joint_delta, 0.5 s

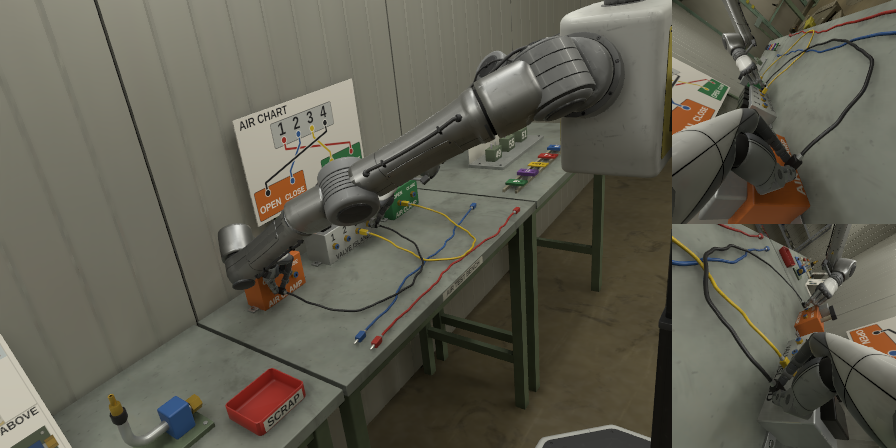R joints 72 32 -118 59 20 17 32, 762 -78 60, 43 4 -90, -2 100 4, 3, tips 16 36 133, 18 61 135, 7 49 67, -11 46 60. L joints 59 39 -108 21 1 62 40, 755 341 62, 31 -7 -95, 2 100 -7, 2, tips 16 -37 134, 17 -62 135, 7 -48 68, -11 -46 61. Torso joints 888. Base. Camera -227 1085 720, 65 -65 -39, -75 -64 -16

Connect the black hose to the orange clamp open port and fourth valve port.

R501501499500500502501505t500496499i500504499m500500500r500499501 L500500499499501501499505t500504499i500496499m500500500r500500500 B500500500
